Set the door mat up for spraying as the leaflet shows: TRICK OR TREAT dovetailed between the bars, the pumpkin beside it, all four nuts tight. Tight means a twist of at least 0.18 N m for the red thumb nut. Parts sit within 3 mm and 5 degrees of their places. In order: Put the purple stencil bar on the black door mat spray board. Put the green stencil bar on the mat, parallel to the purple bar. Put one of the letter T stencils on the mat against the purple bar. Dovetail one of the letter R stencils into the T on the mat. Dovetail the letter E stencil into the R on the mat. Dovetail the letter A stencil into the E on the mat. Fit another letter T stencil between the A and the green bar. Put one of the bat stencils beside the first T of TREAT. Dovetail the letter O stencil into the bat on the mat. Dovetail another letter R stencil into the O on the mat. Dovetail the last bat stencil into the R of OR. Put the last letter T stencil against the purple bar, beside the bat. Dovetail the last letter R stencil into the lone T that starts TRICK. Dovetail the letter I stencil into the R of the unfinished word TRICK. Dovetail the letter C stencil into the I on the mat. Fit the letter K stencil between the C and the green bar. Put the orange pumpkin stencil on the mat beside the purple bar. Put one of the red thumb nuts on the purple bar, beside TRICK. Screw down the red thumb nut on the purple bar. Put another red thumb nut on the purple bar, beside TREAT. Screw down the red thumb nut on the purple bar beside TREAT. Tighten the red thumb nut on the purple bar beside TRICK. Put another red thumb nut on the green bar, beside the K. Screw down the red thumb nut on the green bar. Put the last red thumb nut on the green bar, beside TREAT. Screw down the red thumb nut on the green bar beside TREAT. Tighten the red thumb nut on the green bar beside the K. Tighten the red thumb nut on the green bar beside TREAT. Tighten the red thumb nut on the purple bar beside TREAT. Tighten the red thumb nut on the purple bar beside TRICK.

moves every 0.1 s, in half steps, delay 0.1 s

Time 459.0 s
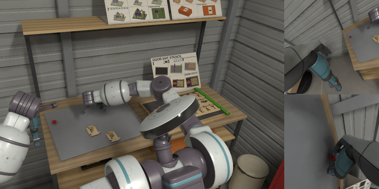C532 R444748605558574534451498587009t524537633i527576635m509555580e535675551 L389677447500600500566500425119t521514652i530370654m506370654e379700347

R503498501492500517500
R504498502488500526500
R504500502484500531500
R504498502482500532500e563510522
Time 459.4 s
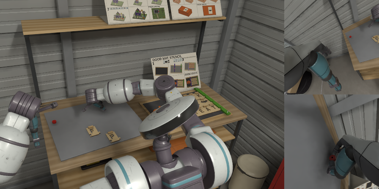C532 R444748605548583530452497587009t524537633i527576635m508556579e542675554 L389677447500600500566500425119t521514652i530370654m506370654e379700347

R501498502482500532500
R501498502482500532500
R503504501482500532500e563520518
R504502502483500534500
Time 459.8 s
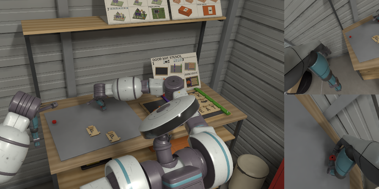C532 R443748605527595518452497588009t524537633i527576635m508556579e555678558 L389677447500600500566500425119t521514652i530370654m506370654e379700347

R503500501483500534500
R504502502480500533500
R501502502480500533500
R502502503482500532500e559532508
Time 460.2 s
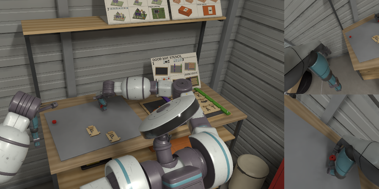C532 R443749604503600506453496588009t524537633i527576635m508556579e568684561 L389677447500600500566500425119t521514652i530370654m506370654e379700347

R503502501482500532500
R503502501483500534500
R503502501483500534500
R503504501482500532500e548538501
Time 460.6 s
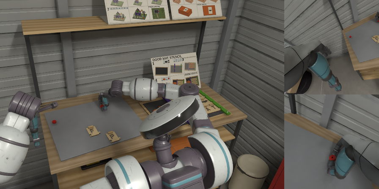C532 R442749604479598493454496589009t524537633i527576635m508556579e579691563 L389677447500600500566500425119t521514652i530370654m506370654e379700347

R501504502482500532500
R501504502483500534500
R503508501482500532500
R501506502482500532500e539544495
